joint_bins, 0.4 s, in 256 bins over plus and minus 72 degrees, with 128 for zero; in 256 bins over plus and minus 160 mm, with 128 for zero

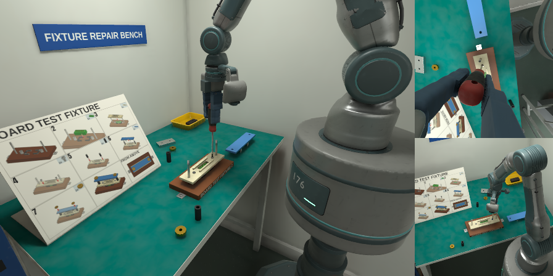R joints 43 20 128 0 31 -52, 329 -283 202, 1 -1 -100, -16 99 -1, 30. Torso joints 258. Base. Camera 589 408 483, -29 -85 -43, -95 32 0

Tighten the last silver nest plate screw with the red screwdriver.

128 129 126 128 129 211 60 128 128 128 128
